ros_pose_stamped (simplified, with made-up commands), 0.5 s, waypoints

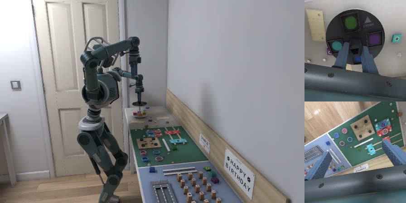R 332 -252 1313, 0 0 -100, 0 100 0, 110. L 276 373 976, 0 0 -100, 17 99 0, 27. Base. Camera 561 -1696 1551, -8 96 -27, 100 8 0
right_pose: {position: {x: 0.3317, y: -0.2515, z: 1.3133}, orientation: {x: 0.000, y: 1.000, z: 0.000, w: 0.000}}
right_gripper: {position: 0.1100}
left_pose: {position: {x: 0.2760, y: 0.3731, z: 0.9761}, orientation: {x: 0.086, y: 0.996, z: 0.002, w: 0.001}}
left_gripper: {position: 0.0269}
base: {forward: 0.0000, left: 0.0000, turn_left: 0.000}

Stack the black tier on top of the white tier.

right_pose: {position: {x: 0.3316, y: -0.2515, z: 1.3133}, orientation: {x: 0.000, y: 1.000, z: 0.000, w: 0.000}}
left_pose: {position: {x: 0.2757, y: 0.3737, z: 0.9460}, orientation: {x: 0.087, y: 0.996, z: 0.001, w: 0.000}}
left_gripper: {position: 0.0003}
base: {forward: 0.0000, left: -0.0002, turn_left: 0.000}
